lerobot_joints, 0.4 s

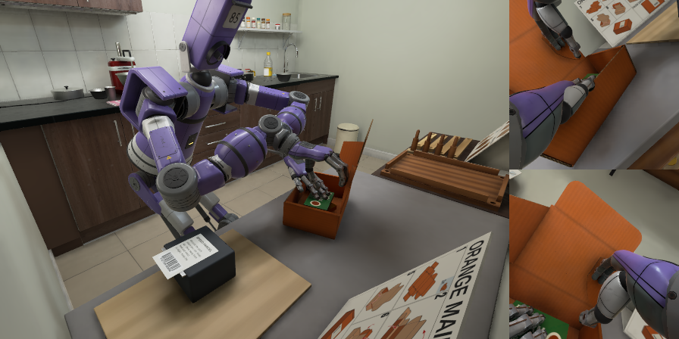R joints 88 36 -57 119 8 -84 64, 613 -102 899, 47 -2 -88, 88 -4 47, 63, tips 15 8 124, 21 85 125, 4 86 125, -12 86 122. L joints 111 35 -99 120 27 -61 74, 502 -10 779, 15 -8 -99, -87 47 -17, 30, tips 56 -104 75, 27 -142 98, 4 -154 101, -18 -145 97. Torso joints 307. Base. Camera 728 -759 1238, -42 80 -43, 88 47 0
{"right_j1.pos": 88.2, "right_j2.pos": 36.2, "right_j3.pos": -57.4, "right_j4.pos": 118.6, "right_j5.pos": 7.8, "right_j6.pos": -84.0, "right_j7.pos": 63.9, "right_grip.pos": 65, "right_thumb_x.pos": 15.1, "right_thumb_y.pos": 8.0, "right_thumb_z.pos": 124.4, "right_index_x.pos": 21.3, "right_index_y.pos": 85.3, "right_index_z.pos": 125.0, "right_middle_x.pos": 4.4, "right_middle_y.pos": 85.6, "right_middle_z.pos": 125.0, "right_ring_x.pos": -12.4, "right_ring_y.pos": 86.1, "right_ring_z.pos": 121.6, "left_j1.pos": 110.6, "left_j2.pos": 35.4, "left_j3.pos": -98.8, "left_j4.pos": 120.2, "left_j5.pos": 27.2, "left_j6.pos": -61.3, "left_j7.pos": 73.6, "left_grip.pos": 31, "left_thumb_x.pos": 56.2, "left_thumb_y.pos": -103.5, "left_thumb_z.pos": 74.8, "left_index_x.pos": 26.8, "left_index_y.pos": -142.3, "left_index_z.pos": 97.7, "left_middle_x.pos": 4.3, "left_middle_y.pos": -154.0, "left_middle_z.pos": 101.1, "left_ring_x.pos": -17.6, "left_ring_y.pos": -145.0, "left_ring_z.pos": 97.1, "t1.pos": 307.0, "forward.pos": 0.0, "left.pos": 0.0, "turn_left.pos": 0.0}

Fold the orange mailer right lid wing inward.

{"right_j1.pos": 88.2, "right_j2.pos": 36.1, "right_j3.pos": -57.3, "right_j4.pos": 118.3, "right_j5.pos": 7.8, "right_j6.pos": -83.9, "right_j7.pos": 63.9, "right_grip.pos": 67, "right_thumb_x.pos": 15.2, "right_thumb_y.pos": 7.9, "right_thumb_z.pos": 124.3, "right_index_x.pos": 20.8, "right_index_y.pos": 87.3, "right_index_z.pos": 125.9, "right_middle_x.pos": 4.4, "right_middle_y.pos": 85.8, "right_middle_z.pos": 125.0, "right_ring_x.pos": -12.4, "right_ring_y.pos": 85.9, "right_ring_z.pos": 121.6, "left_j1.pos": 111.2, "left_j2.pos": 34.1, "left_j3.pos": -99.6, "left_j4.pos": 118.4, "left_j5.pos": 31.2, "left_j6.pos": -61.7, "left_j7.pos": 72.0, "left_grip.pos": 15, "left_thumb_x.pos": 60.0, "left_thumb_y.pos": -102.6, "left_thumb_z.pos": 73.7, "left_index_x.pos": 26.2, "left_index_y.pos": -141.7, "left_index_z.pos": 98.9, "left_middle_x.pos": 3.3, "left_middle_y.pos": -136.0, "left_middle_z.pos": 118.0, "left_ring_x.pos": -17.7, "left_ring_y.pos": -144.9, "left_ring_z.pos": 97.7, "t1.pos": 306.7, "forward.pos": 0.0, "left.pos": 0.0, "turn_left.pos": 0.0}
